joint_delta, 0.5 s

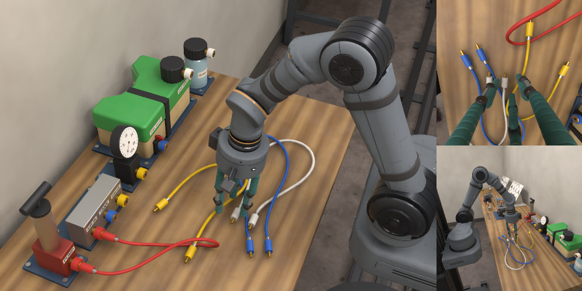R joints -79 87 21 123 -6 36 24, 415 120 47, 9 2 -100, 69 72 7, 46. Torso joints 676. Base. Camera 163 832 989, 26 -65 -71, -92 -38 1

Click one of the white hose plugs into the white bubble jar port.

R518450579456464513590497 B500500500
